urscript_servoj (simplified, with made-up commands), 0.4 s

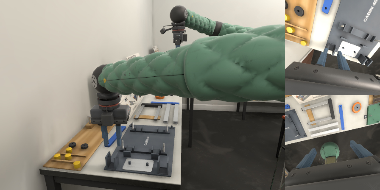R joints 108 53 -91 116 -74 97 -116, 666 -227 1106, 0 0 -100, 0 -100 0, 110. L joints 100 48 -108 91 97 -79 138, 860 321 890, 0 0 -100, -99 -12 0, 31. Torso joints 586. Base. Camera 645 860 1218, 19 -94 -29, -98 -19 -3
right: servoj([1.8869, 0.9307, -1.5821, 2.0296, -1.2994, 1.7016, -2.0255])
right: rq_move(0)
left: servoj([1.7512, 0.8300, -1.8899, 1.5806, 1.6917, -1.3787, 2.4121])
left: rq_move(182)
set_torso([0.586])
set_base([0.000, 0.000, 0.0000])

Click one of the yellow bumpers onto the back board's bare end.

right: servoj([1.8875, 0.9325, -1.5815, 2.0336, -1.2995, 1.7009, -2.0233])
left: servoj([1.6943, 0.6963, -1.8682, 1.2497, 1.7237, -1.3887, 2.3282])
left: rq_move(183)
set_torso([0.587])
